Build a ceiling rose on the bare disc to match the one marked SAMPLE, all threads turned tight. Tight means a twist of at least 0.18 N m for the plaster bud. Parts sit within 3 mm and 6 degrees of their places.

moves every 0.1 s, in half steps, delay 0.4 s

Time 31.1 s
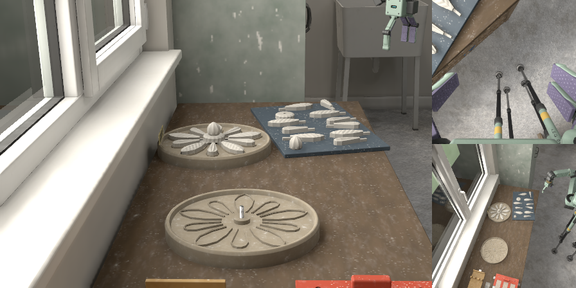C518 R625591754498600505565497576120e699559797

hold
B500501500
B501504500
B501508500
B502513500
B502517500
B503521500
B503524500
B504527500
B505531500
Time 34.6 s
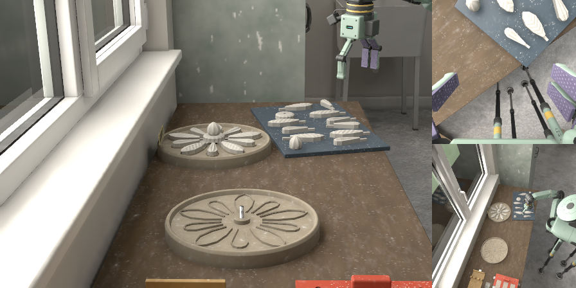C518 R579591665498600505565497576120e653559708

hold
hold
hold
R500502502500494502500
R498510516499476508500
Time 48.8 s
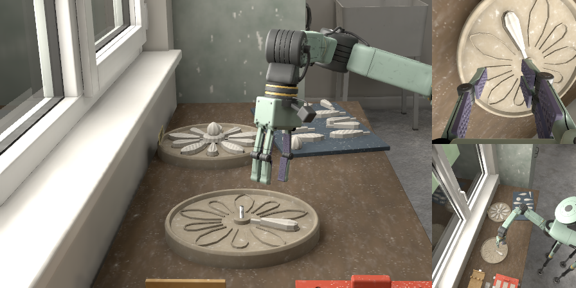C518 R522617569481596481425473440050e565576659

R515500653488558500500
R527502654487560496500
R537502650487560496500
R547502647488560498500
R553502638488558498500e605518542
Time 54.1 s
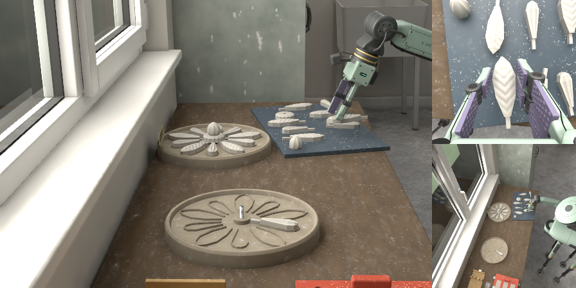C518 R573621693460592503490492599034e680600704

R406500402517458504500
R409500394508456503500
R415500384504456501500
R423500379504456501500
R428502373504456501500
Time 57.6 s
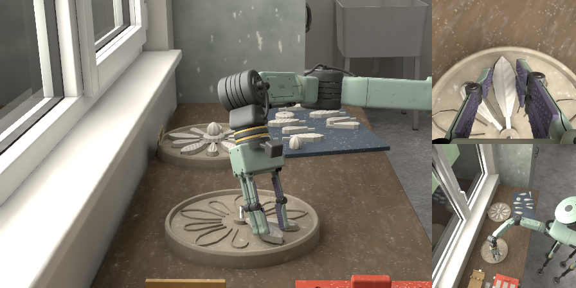C518 R520630535520590462411500454034e555593633

R500500500500500498510
hold
R500500500500500500500
hold
hold
hold
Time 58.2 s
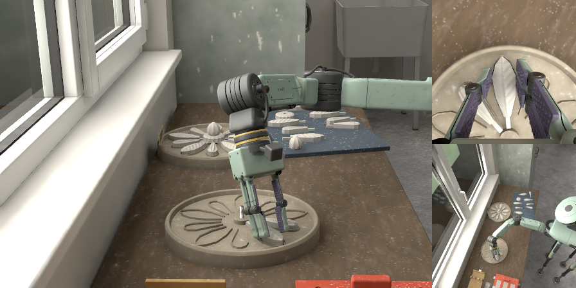C518 R520631535520590462411500454037e555594633

R500492500
R500480502
R500466516503508508500
R500454540509524519500
R500446577513538535495
R502442615513552549500
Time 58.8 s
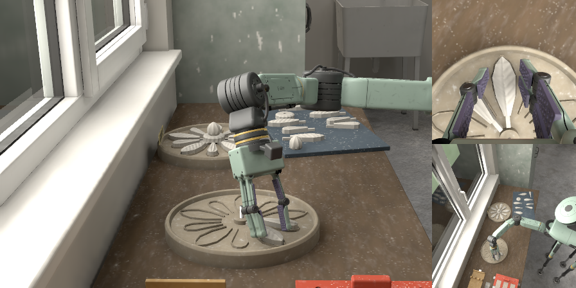C518 R520630535520590462411500454045e555594633

R503448641512558555500
R507458651509558553500e583430634
R509474652505554538500
R511488652499552518500
R511498650495548505500
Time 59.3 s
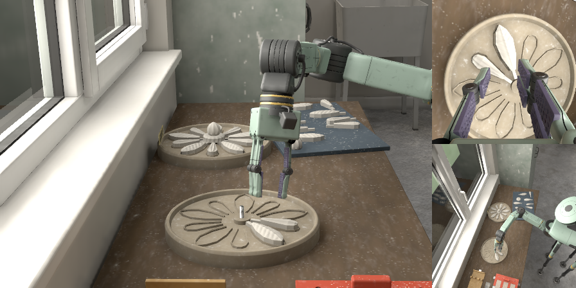C518 R521618553482594470405476482040e561580651

R513500650496548499500
R515500651495548495500
R517500653493548495500
R517502655493548495500e596520567
R519500653494548497500
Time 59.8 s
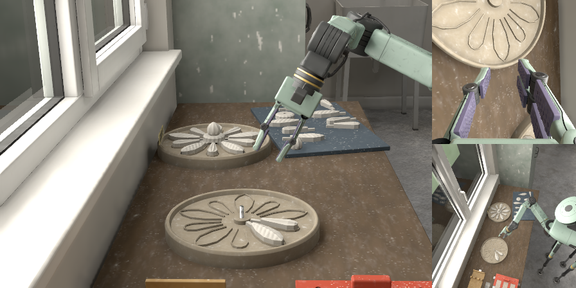C518 R524613593450586488415454525040e584570682

R519500649496548499500
R519500653496550499500
R521500649494548499500
R523502650489548495500
R524508648485546492500
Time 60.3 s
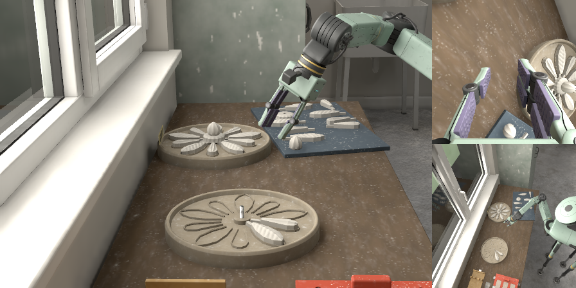C518 R529613633451587504433459562040e610573701

R522518646479544491500e569538517
R524532644473544492500e565552515
R526546646467544492500
R524552628467542498500
R518550602472538502500
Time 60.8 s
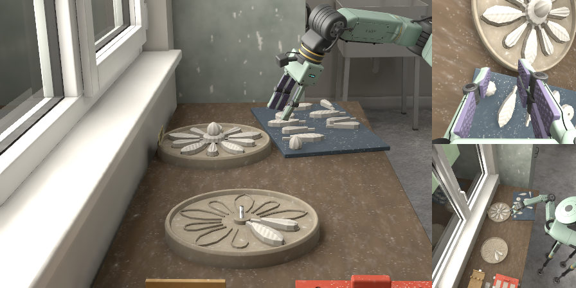C518 R535614672458590515464469588040e634578709

R512540569480528503500
R505524534490514501500
R501510510496506501500
hold
hold
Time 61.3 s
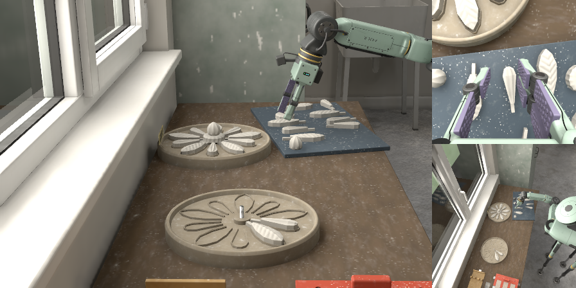C518 R542626705464593503499497600040e649593711

hold
hold
hold
R500500498
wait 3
R499512496500498500500
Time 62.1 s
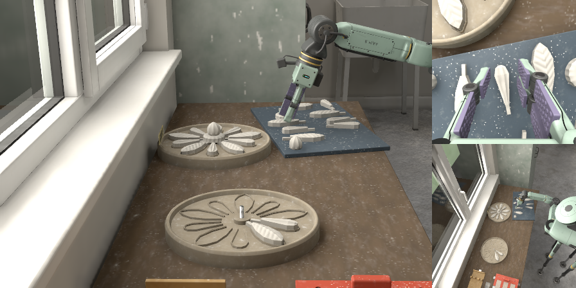C518 R542628707464593501503500600040e651595711

R499524494500496500500
R499528496500496500500
R500524498
R500518498
R500512498
R500506500
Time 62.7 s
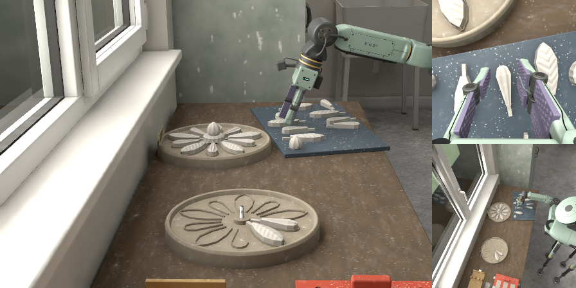C518 R542630706464593501502500600040e651597711

hold
R500500500500500500478
hold
hold
hold
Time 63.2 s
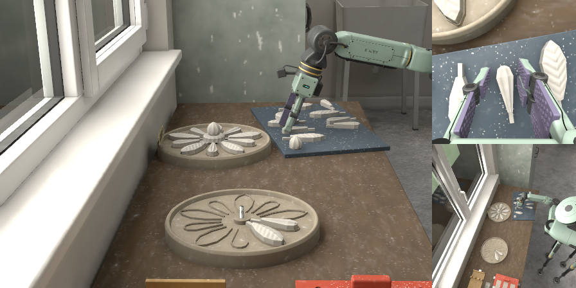C518 R542634706464593500501500600040e652599711

hold
hold
hold
hold
R500484500500500500490
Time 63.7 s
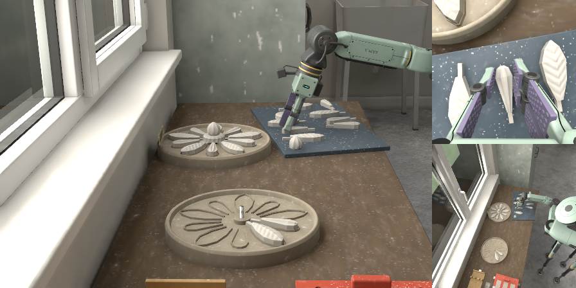C518 R542634706464593500501500600025e652599711

R500468500
R499450492504498499500
R495438476508494501500
R488432439518486501500
R478434402529480502500
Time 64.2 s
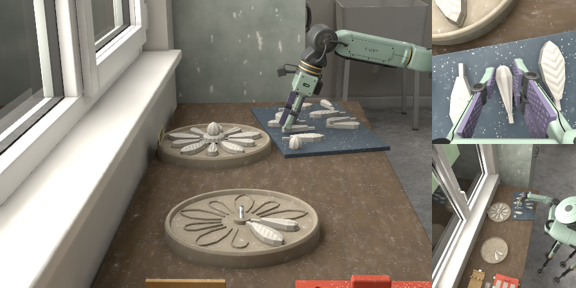C518 R542632706464593500501500600025e652598711

R472448369535474505500e442438492
R470462357533472508500e430444488
R469480351523472509500
R469492351511470509500
R469500347503468506500
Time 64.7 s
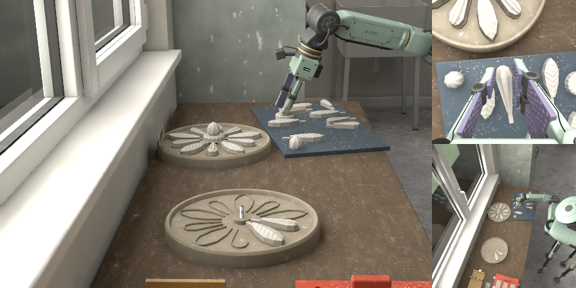C518 R538617691462592511490484598025e646587711

R469500351498468502500
R469500351496466501500
R469500347496466501500
R471500351496466501500
R471500349496466501500e395496438
